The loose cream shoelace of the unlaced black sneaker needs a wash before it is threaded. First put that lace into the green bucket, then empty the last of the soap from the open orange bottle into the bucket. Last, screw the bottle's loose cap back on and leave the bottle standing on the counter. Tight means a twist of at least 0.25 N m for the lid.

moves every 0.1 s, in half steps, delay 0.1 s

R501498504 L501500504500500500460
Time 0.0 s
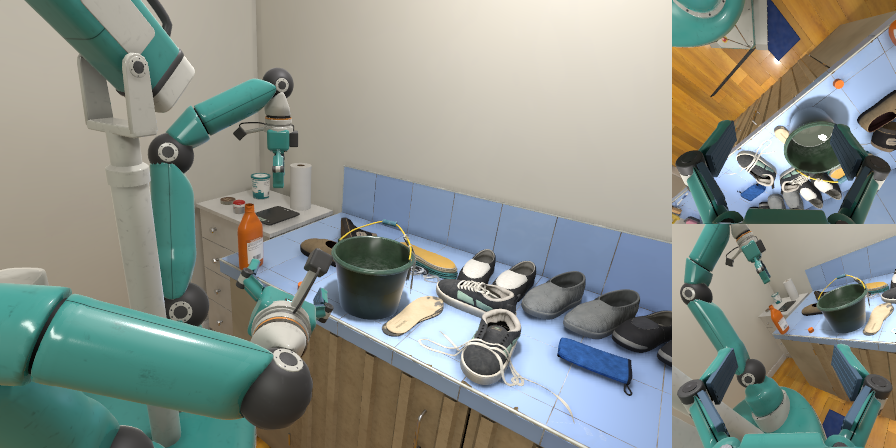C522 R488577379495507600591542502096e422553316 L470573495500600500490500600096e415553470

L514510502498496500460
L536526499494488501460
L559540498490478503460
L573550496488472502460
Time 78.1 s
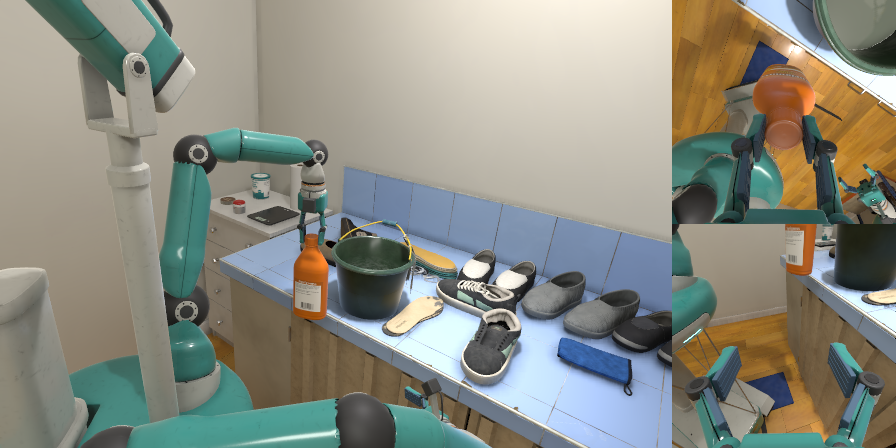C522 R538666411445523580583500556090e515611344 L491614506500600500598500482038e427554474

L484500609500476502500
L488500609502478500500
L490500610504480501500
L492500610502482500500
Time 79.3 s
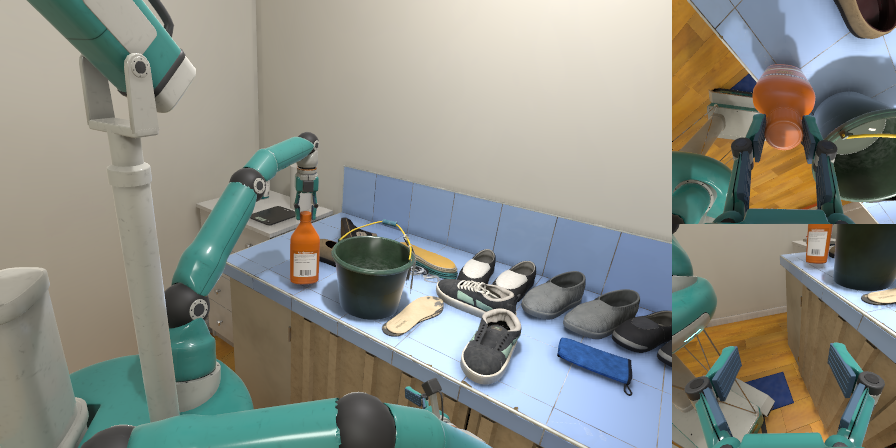C522 R538666411445523580583500556090e515611344 L484621562499600500598501520038e449579503

L500526502
L499514504
hold
L501504504
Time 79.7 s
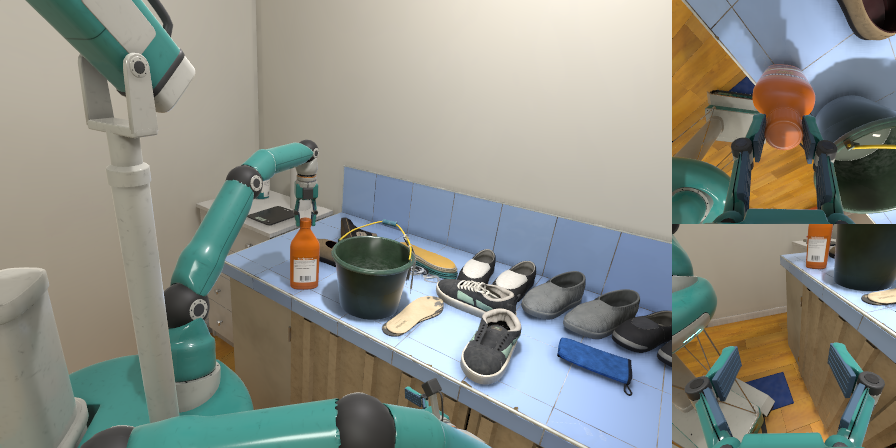C522 R538666410445523580583500556090e515611344 L484625562500600501598500520038e447577502

hold
hold
L499500504
hold
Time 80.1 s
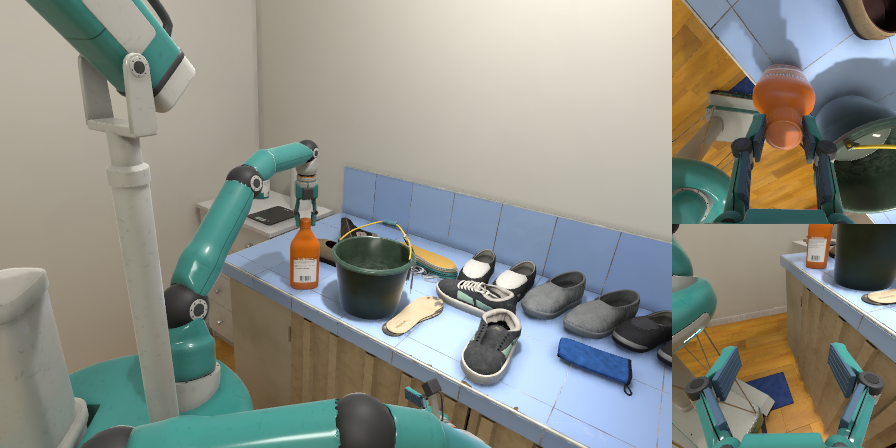C522 R538666411445523580583500556090e515611344 L484625562500600501598500520038e447577502

hold
hold
L501500504500500500528
hold
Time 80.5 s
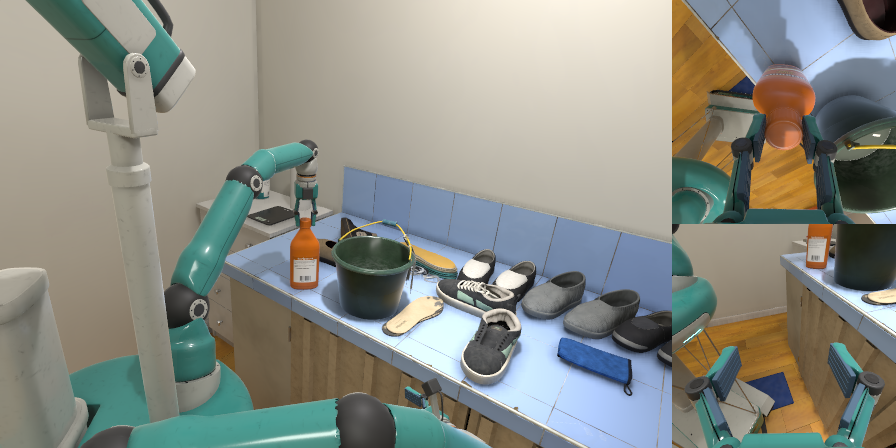C522 R538666411445523580583500556090e515611344 L484625562500600501598500520038e447577502

hold
hold
hold
hold
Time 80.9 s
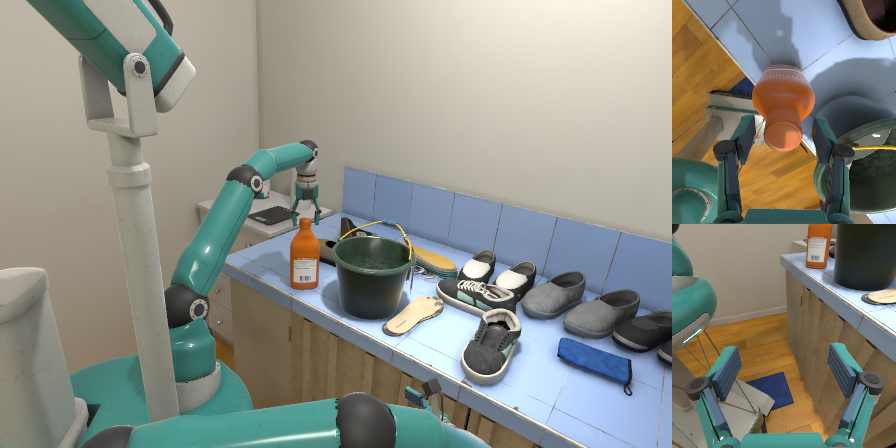C522 R538666411445523580583500556090e515611344 L484625562500600501598500520065e447577502

hold
hold
L500492502502500498500
L501474504508500497500
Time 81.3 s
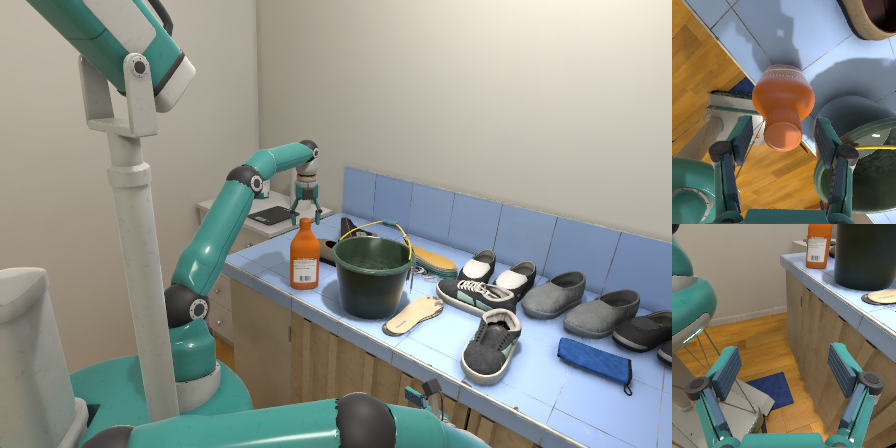C522 R538666411445523580583500556090e515611344 L484625562500600501598500520066e447577502

L500456500513500494500
L493444491519500490500
L487442476522500489500
L477448457524500487500
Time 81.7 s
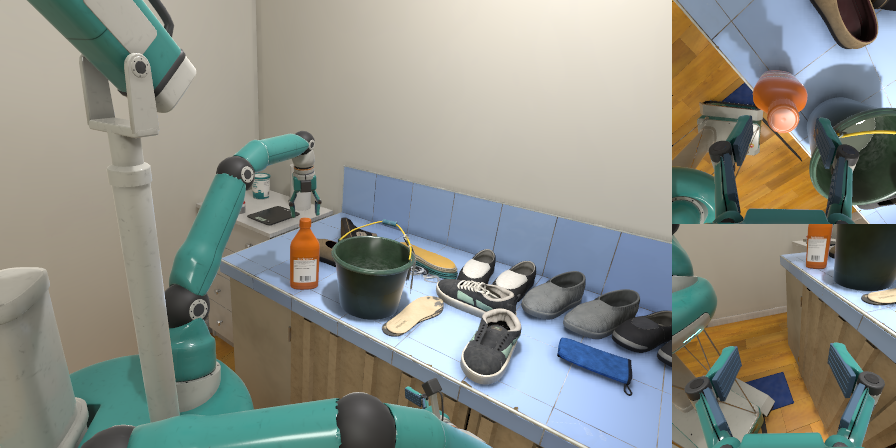C522 R538666411445523580583500556090e515611344 L483616560505599513598493520066e443570496

L471458448524500487500
L472466450520500488500
L477474459515500492500
L484480470511500493500
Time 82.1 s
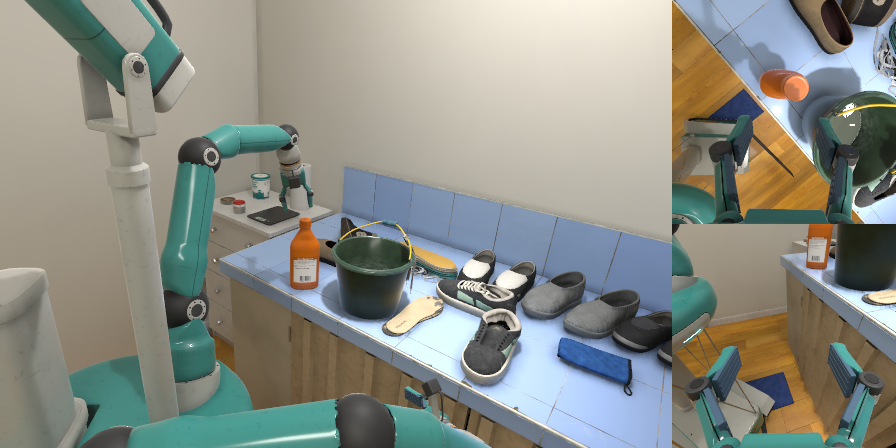C522 R538666410445523580583500556090e515611344 L478607549514595529597481517066e428556479

L488486480509500495500
L493492491
hold
hold
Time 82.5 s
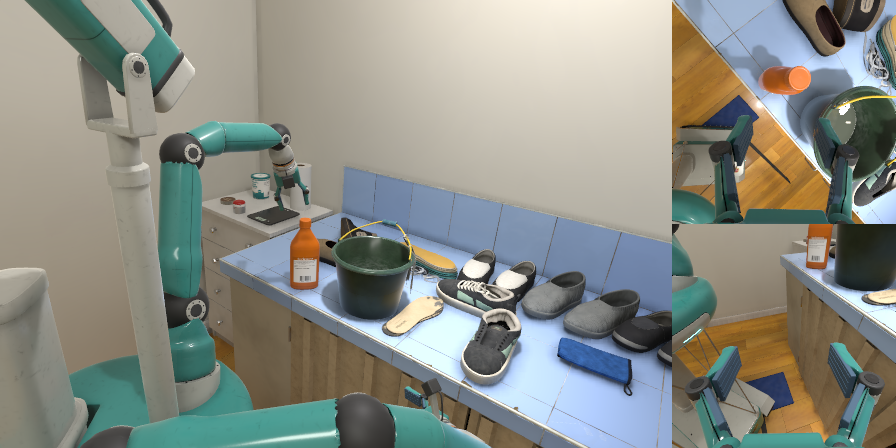C522 R538666410445523580583500556090e515611344 L475604545516592534596477516066e421553471

hold
hold
hold
hold
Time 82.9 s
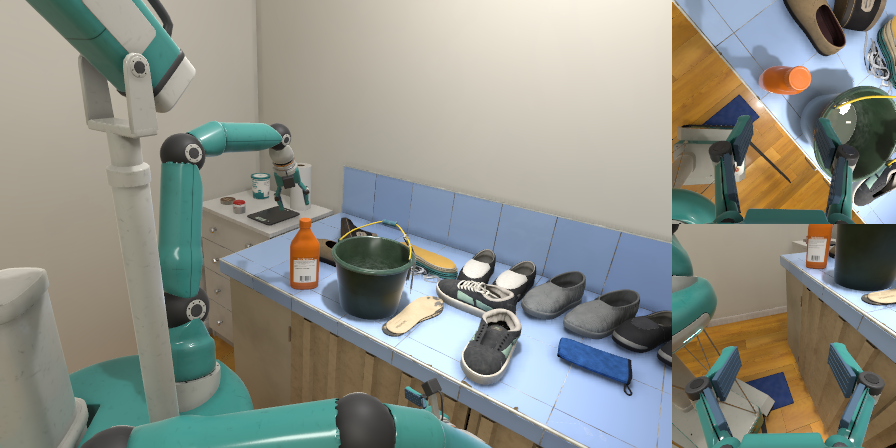C522 R538666411445523580583500556090e515611344 L475604545516593534596477516066e421553471

hold
hold
hold
hold
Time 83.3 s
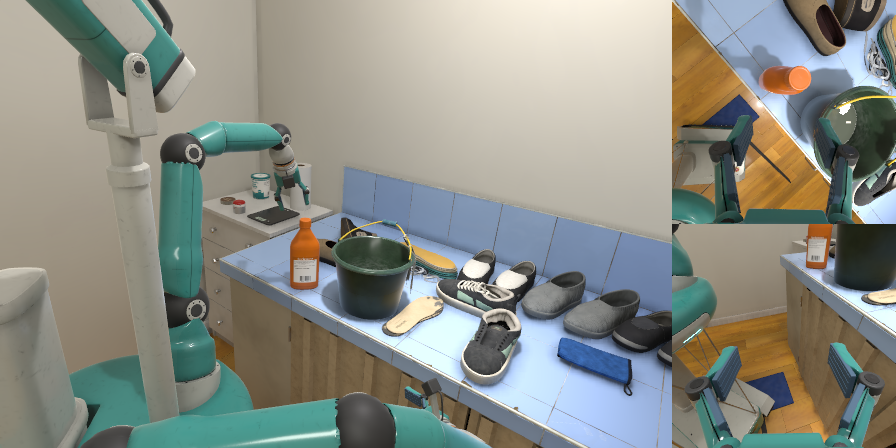C522 R538666411445523580583500556090e515611344 L476604545516593534596477516066e421553471

hold
hold
hold
hold
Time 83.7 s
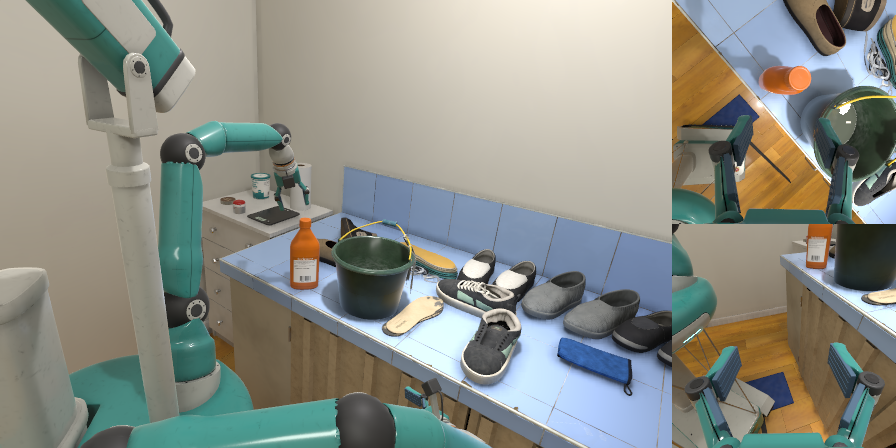C522 R538666411445523580583500556090e515611344 L476604545516593534596477516066e421553471

hold
hold
hold
hold
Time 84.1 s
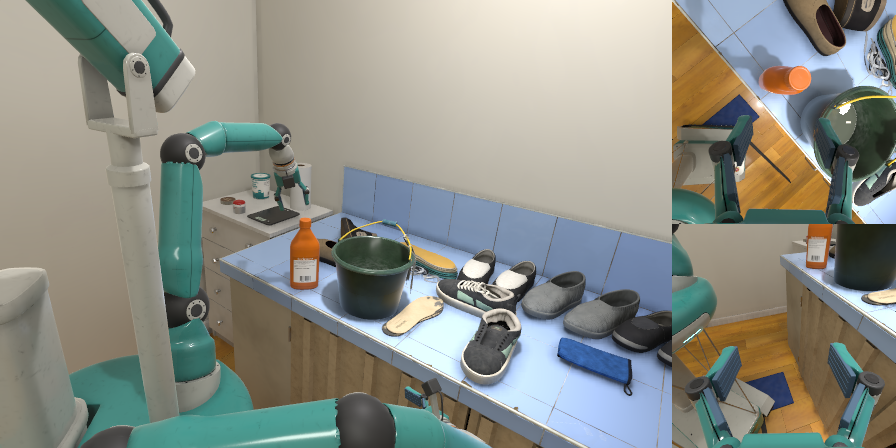C522 R538666411445523580583500556090e515611344 L476604545516593534596477516066e421553471

done
